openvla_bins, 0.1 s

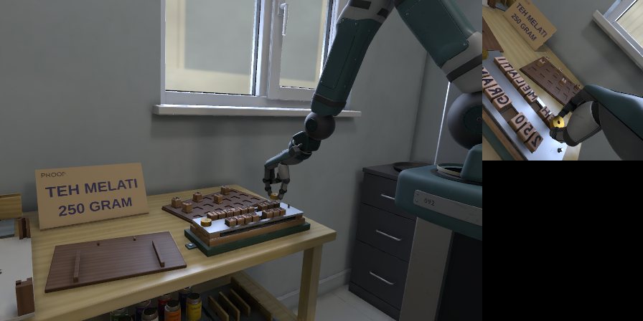R 97 94 902, -6 98 20, -68 -18 71, 11, tips 15 29 124, 16 65 125, 7 44 63. Base. Camera 365, 5 -98 -20

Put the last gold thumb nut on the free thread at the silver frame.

138 128 132 127 134 129 0 128 128 128 128 128 128 128 128 128 128 128 128
